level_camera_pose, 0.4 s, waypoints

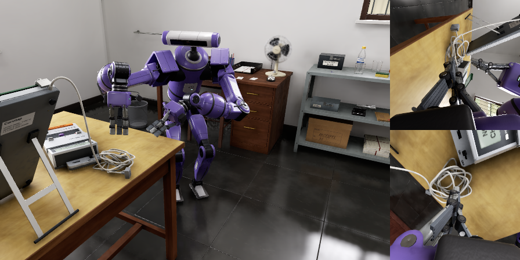R -312 479 1082, -4 96 -27, -5 27 96, 0. L -179 510 1158, -68 41 -61, -15 -89 -42, 0. Camera 1376, 0 40 92, 100 -1 0
R422620520496596473495527596000 L455628540432541439485411458000

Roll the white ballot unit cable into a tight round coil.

R415626532497598479485520597001
